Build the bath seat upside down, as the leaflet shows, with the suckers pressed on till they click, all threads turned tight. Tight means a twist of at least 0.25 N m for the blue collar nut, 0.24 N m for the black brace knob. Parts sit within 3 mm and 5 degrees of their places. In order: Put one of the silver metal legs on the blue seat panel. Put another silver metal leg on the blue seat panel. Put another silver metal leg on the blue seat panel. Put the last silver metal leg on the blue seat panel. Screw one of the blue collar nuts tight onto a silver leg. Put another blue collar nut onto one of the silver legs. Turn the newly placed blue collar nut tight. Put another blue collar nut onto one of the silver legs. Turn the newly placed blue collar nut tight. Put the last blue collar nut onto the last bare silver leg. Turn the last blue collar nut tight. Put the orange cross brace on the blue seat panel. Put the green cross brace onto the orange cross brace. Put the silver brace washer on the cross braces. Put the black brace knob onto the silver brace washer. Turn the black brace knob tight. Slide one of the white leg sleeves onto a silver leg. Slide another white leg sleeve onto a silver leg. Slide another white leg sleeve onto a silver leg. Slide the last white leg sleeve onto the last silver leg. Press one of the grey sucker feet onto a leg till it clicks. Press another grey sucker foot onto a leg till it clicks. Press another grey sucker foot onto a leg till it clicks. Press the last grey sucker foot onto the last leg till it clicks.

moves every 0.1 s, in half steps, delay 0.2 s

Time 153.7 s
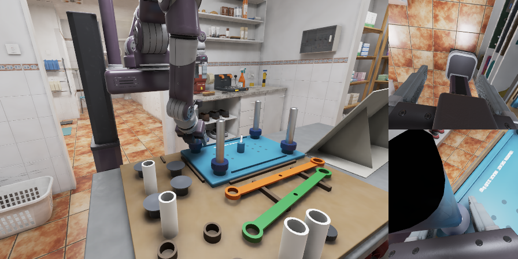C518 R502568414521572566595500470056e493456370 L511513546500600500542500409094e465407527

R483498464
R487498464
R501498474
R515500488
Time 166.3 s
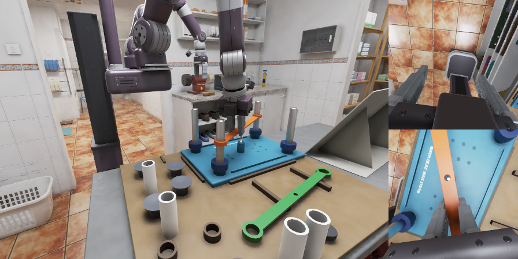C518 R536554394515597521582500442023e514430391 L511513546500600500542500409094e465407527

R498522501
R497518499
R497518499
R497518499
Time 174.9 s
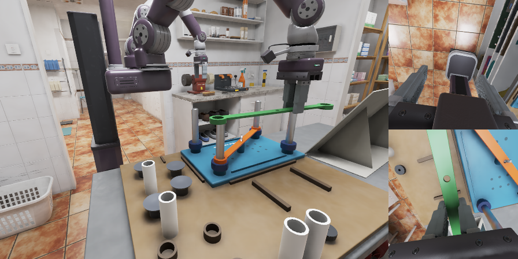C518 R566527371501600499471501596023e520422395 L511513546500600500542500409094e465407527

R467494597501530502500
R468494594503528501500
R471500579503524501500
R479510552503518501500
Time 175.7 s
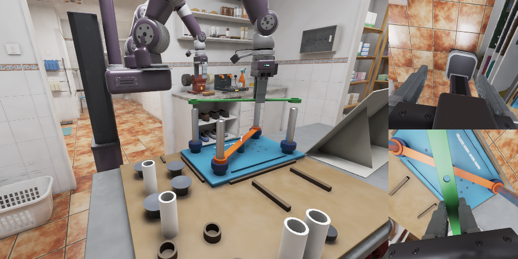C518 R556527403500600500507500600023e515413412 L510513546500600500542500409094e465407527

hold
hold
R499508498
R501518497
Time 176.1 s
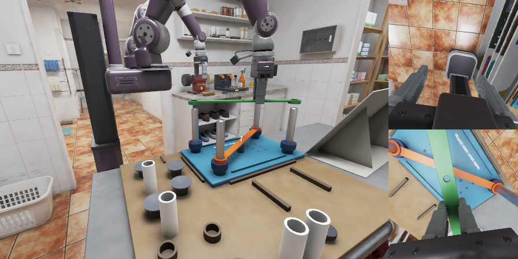C518 R556528404500600500507500600023e516413413 L511513546500600500542500409094e465407527

R501518497
R500512500
R498510501
R496510501
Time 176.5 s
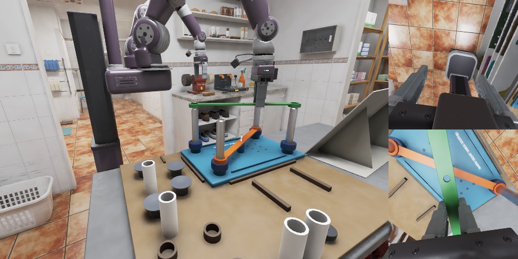C518 R557531403500600500507500600023e518415412 L511513546500600500542500409094e465407527

R496508499
R498508501
R498504501
hold
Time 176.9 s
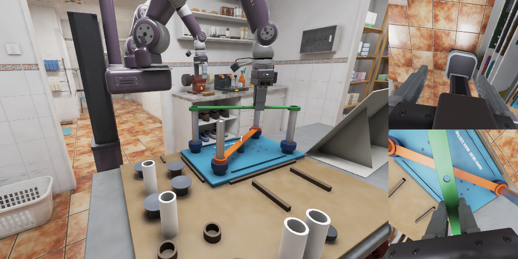C518 R557534403500600500507500600023e519417412 L510513546500600500542500409094e465407527

hold
R498516501
R498534501
R498546501
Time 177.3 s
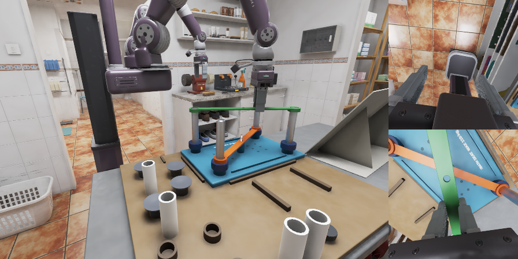C518 R557535403500600500507500600023e519418412 L511513546500600500542500409094e465407527

R498552501e534536494 Le500502500
R497556499
R497556499
R498548501
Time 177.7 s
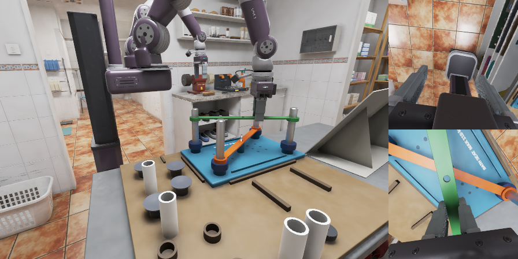C518 R557545404499600500507500600023e525424410 L511513546500600500542500409094e465407527

R496538501
R496528501
R497522499
R497520499
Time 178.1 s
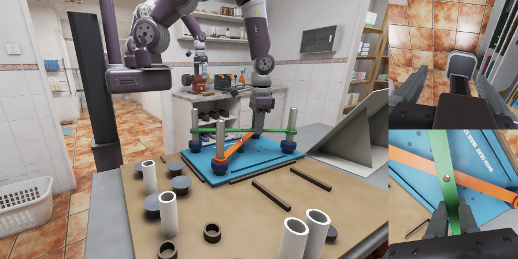C518 R557556403500600500507500600023e531433409 L511513546500600500542500409094e465407527

R498520501
R498518501
R498516501
R498512501
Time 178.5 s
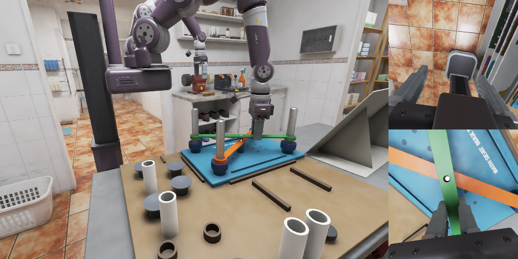C518 R557562403500600500507500600023e533438409 L510513546500600500542500409094e465407527

R498506501
hold
hold
R498498501500500500517
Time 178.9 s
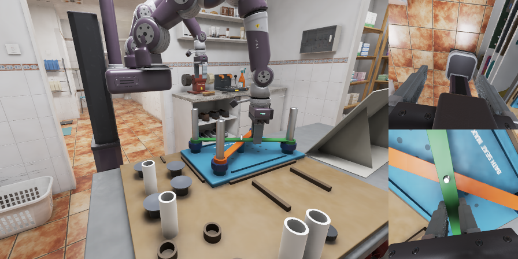C518 R557565403500600500507500600023e534440409 L511513546500600500542500409094e465407527

hold
hold
hold
R496494499
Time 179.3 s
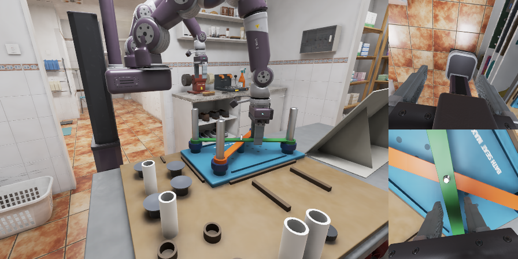C518 R557565403500600500507500600040e534440409 L511513546500600500542500409094e465407527

R496478499
R494460496500498500500
R485456469500490500500
R471466438501482502500
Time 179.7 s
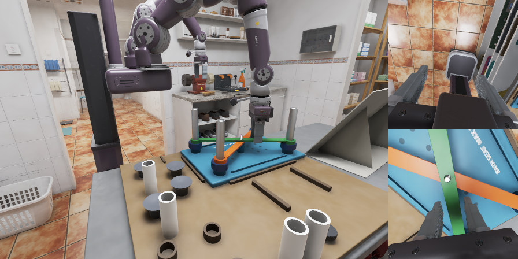C518 R557562403500600500507500600040e533439409 L511513546500600500542500409094e465407527

R463486416499472504500
R458504407498464505500
R456512403498462505500
R456512403498462505500
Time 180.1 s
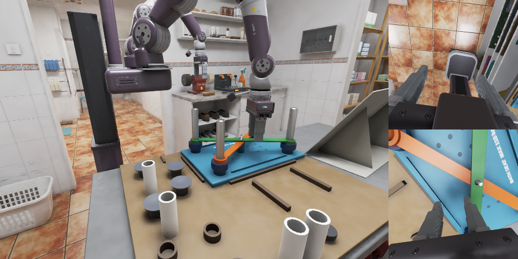C518 R551557389498600500491500600040e528433400 L510513546500600500542500409094e465407527

R456512403498460505500
R456512403496460506500
R458512400496462506500
R458510400495462504500
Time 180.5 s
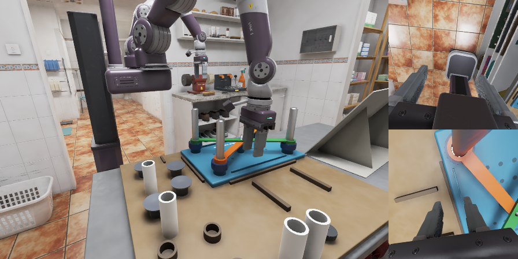C518 R541560368495600499462499593040e523436386 L511513546500600500542500409094e465407527

R458510400495460504500
R458512400495460504500
R458512400493462505500
R458512400493462505500
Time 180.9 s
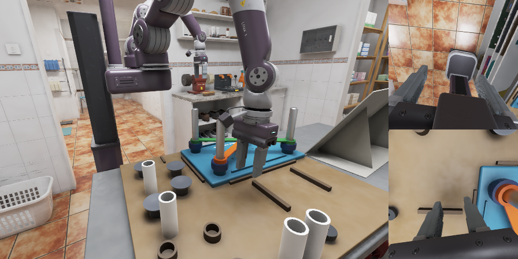C518 R533563347493600495437499578040e516441373 L511513546500600500542500409094e465407527

R458512400494460502500
R458512400494460502500
R459510398492462503500
R460510400492462503500
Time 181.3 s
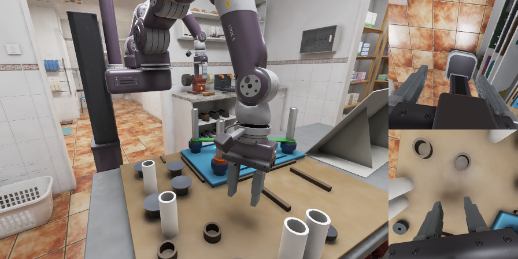C518 R524566325493599490417500556040e508447362 L511513546500600500542500409094e465407527

R460512402492460501500
R460512402492460501500
R460510402492462501500
R463510409494466500500
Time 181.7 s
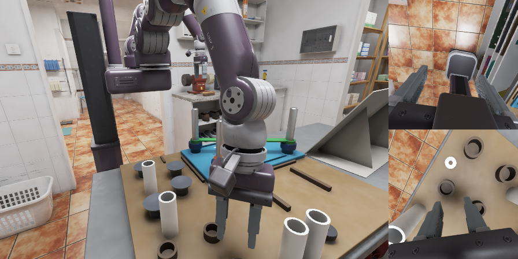C518 R515568304495599485405500530040e500456354 L510513546500600500542500409094e465407527

R472508429494472500500
R480506452494480500500
R489502476
hold
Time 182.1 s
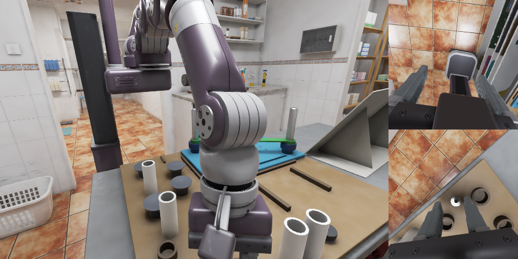C518 R508571286498598481400500508040e492467348 L510513546500600500542500409094e465407527

R500498500
hold
R498500501500500500496
R499512503
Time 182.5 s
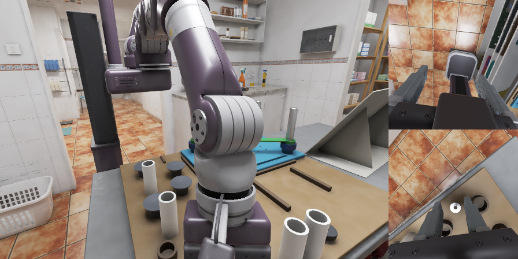C518 R507571284499598480400500505040e491470348 L510513546500600500542500409094e465407527

R499524504
R500528506
R499524504497498499500
R497518503
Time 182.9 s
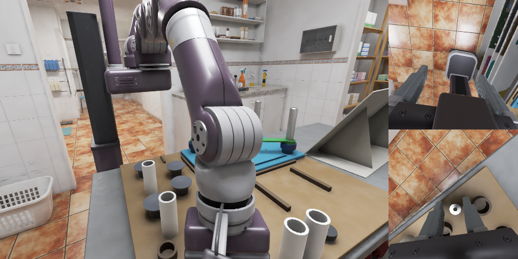C518 R508575285499598480400500505036e491473348 L510513546500600500542500409094e465407527

R498510501
R498506501
R499506503
hold
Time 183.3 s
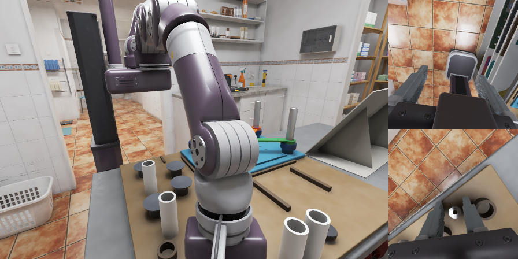C518 R508579285499598479400500504036e491477348 L510513546500600500542500409094e465407527

hold
R499502503500500500464
hold
hold
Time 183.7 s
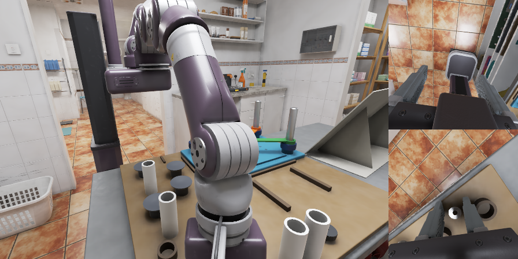C518 R508579285499598479400500504036e491477348 L510513546500600500542500409094e465407527

hold
R501490504
R502472506
R510454522
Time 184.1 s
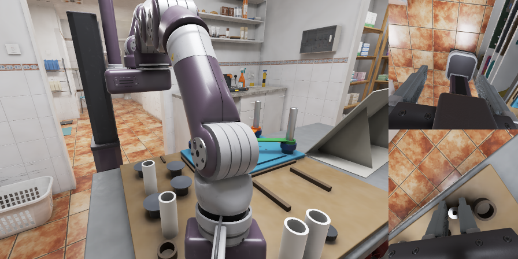C518 R507579285499598479400500504022e491477348 L510513546500600500542500409094e465407527

R525446551
R538450576
R547464589503498501500
R550476592
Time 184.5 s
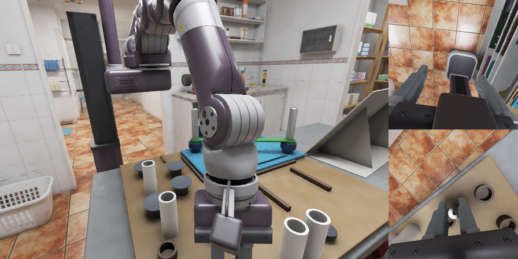C518 R512570292499598478400500504022e493465349 L510513546500600500542500409094e465407527

R550482592502498499500
R549482595502498499500
R545480596502498499500
R542480598
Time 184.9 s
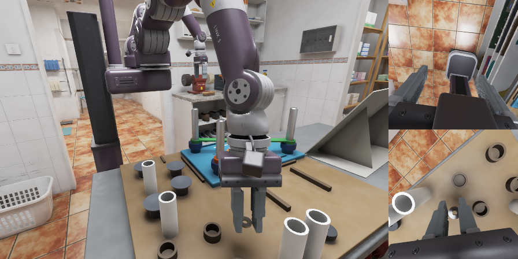C518 R523565311500598478400500503022e502451357 L511513546500600500542500409094e465407527

R539480601502498499500
R535482602
R532482601503498501500
R528482602
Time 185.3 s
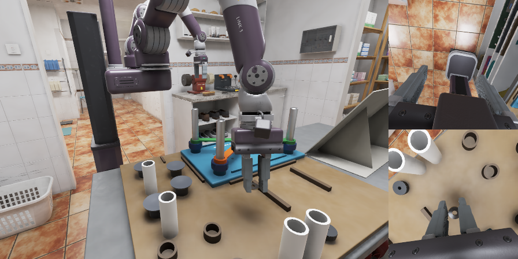C518 R533561332500598478400501501022e510443368 L511513546500600500542500409094e465407527

R523480604502498499500
R517480606502498499500
R513482606
R508482605503498501500e516478567
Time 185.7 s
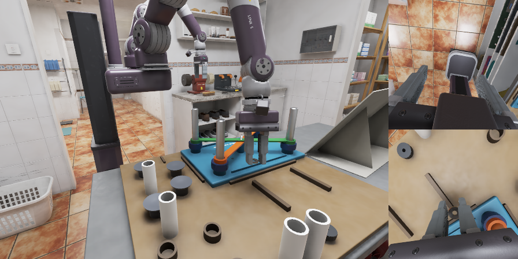C518 R539557354501598478400501500022e516437382 L511513546500600500542500409094e465407527

R506482606e512476568
R503482607502498499500e509478571
R500482606
R501482604502498499500
